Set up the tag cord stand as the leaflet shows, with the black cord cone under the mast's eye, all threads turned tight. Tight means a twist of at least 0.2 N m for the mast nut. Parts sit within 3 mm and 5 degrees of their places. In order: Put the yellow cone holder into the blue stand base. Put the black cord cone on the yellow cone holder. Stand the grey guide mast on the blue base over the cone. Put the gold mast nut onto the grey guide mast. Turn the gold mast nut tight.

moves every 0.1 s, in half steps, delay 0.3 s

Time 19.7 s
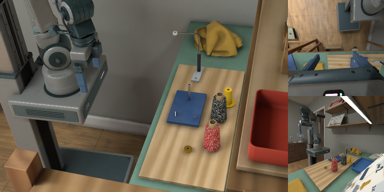C541 R449698503500600500521500598110e396632573

hold
R507502504
R517506511500500500494
R539512525500502500500
R565518541500502500494
R590526556500502500500
R606530565500504500493
R610534569
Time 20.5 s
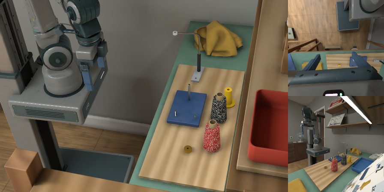C541 R454699507500600500522500598098e397632573

R613536569500504500494
R614538565499504499500
R617540559499504499494
R617544554501504499500
R618548549501504499494e613534540
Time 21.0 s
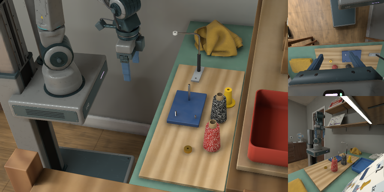C541 R481708524499600500525500597085e413631578

R619552545e610540537
R621552544499504499494e606548530
R619556537e603554522
R620558532500504497493e601562515
R619560528500504497500e598568509
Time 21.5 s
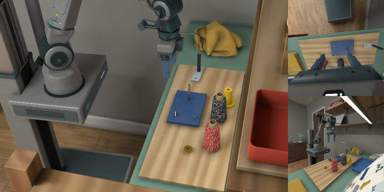C541 R511720538499600500528500596067e441638588

R618562525501504499495
R615564523501504499500
R611562521500504497497
R594556519
R571548514
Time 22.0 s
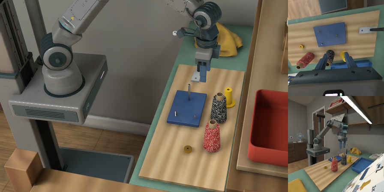C541 R541736546499600500532500595055e467655592

R544534505
R521518501
R506506500
R500502500500502500500
hold
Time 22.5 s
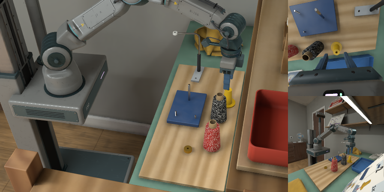C541 R560748550500600500533500594052e482672589

R500500497500500500500
hold
hold
R500502500
R500508500
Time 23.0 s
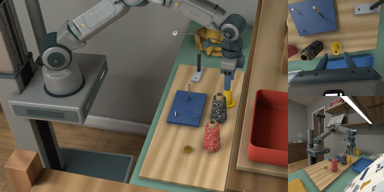C541 R560749550500600500534500594052e483673589

R500518500
R500536500
R500550500e512518508
R500552500
R500546500
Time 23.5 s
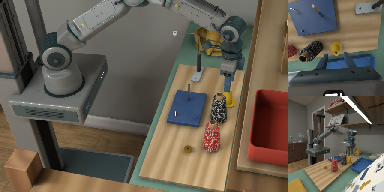C541 R560751550500600500534500594052e483674589

R499532499
R499518499
R500506500
hold
R500500500500500500471
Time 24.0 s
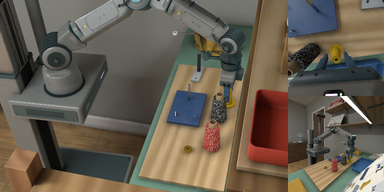C541 R560762550500600500534500594052e486678590

hold
hold
hold
hold
hold
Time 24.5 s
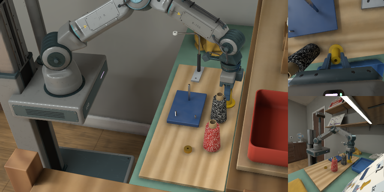C541 R560763550500600500534500594029e486678590

R499490499
R496478499
R486458501
R470440503
R455420505
R441410505
R428416504e436428522
R417432505e432432524
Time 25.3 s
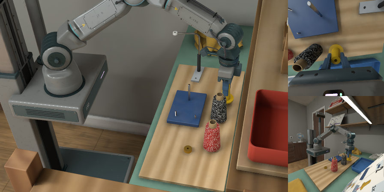C541 R557755550500600500534500594029e483673590

R407458506
R404478506
R418498506
R439508504
R467510500
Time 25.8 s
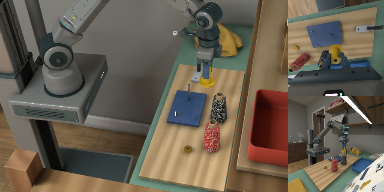C541 R539737551501600500533500594029e466655595

R487506499
R497504500
hold
hold
hold
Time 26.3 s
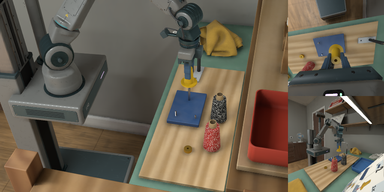C541 R525738552500600500533500594029e456647596

hold
R500502500
hold
R501504499
R501506499
R501510499
R500512500
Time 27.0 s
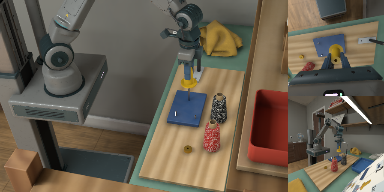C541 R525738552500600500533500594029e456647596

R500510500
R500508500
hold
R500502500
hold
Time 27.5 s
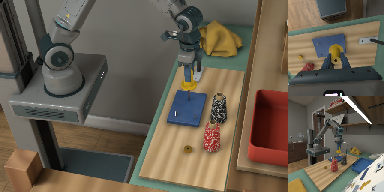C541 R525741552500600500533500594029e457648596

hold
R500508500
R500518500
R500534500
R500548500
R500554500e524520506
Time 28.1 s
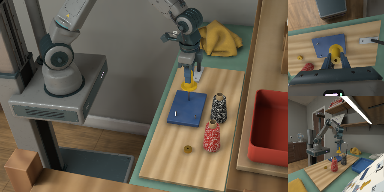C541 R525742552500600500533500594029e458648596

R500554500
R499546499
R499534499
R500518500
R500508500
